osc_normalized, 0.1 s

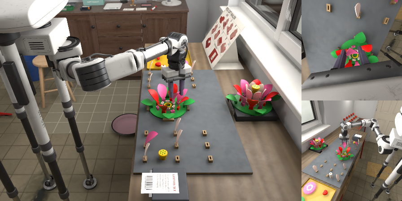R 692 -50 144, 2 -6 -100, -91 -41 1, 36. Base. Camera 628 -945 733, -4 82 -57, 100 3 -3

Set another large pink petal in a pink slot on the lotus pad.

[-0.001, -0.007, -0.058, 0.001, 0.000, -0.012, 0.41, 0.000, 0.000, 0.000]
